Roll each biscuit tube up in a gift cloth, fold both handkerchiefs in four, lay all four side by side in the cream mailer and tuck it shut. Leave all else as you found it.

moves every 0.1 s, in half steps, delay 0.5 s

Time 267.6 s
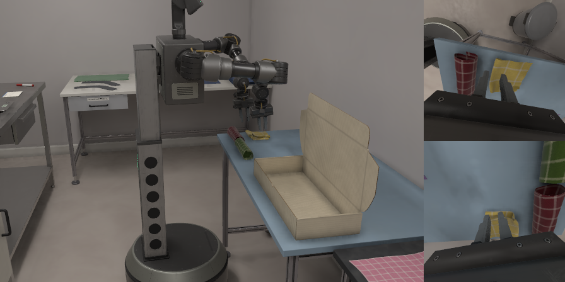C520 R567671782512598517402515484017e568583715 L542672819512599492598490516025e523572877

R574518470495502493500
R574520470493502494500
R576522469494502496497
R575520472494500496500
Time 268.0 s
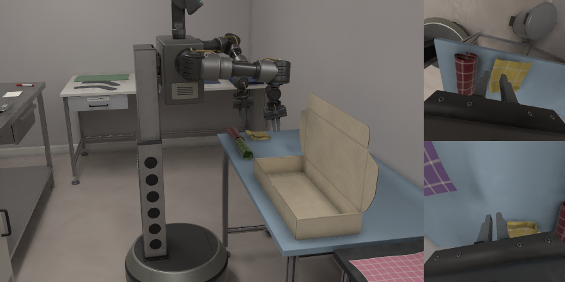C520 R582672775515598512403517484009e569582711 L542672819512599492598490516025e522572877

R572520471496500495497
R569520472495502493500
R558522477496502495500
R539524485
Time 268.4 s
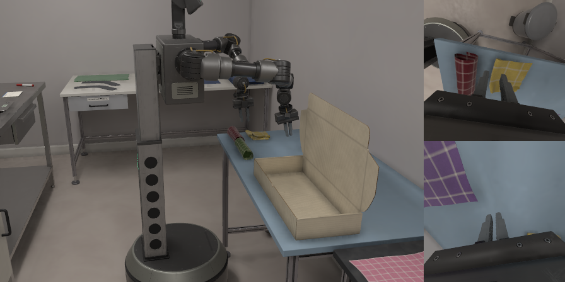C520 R597676769519598508403520484002e569582710 L542672819512599492598490516025e523572877

R518526492499500498500
R507526497
R502524499499500498500
R500522500
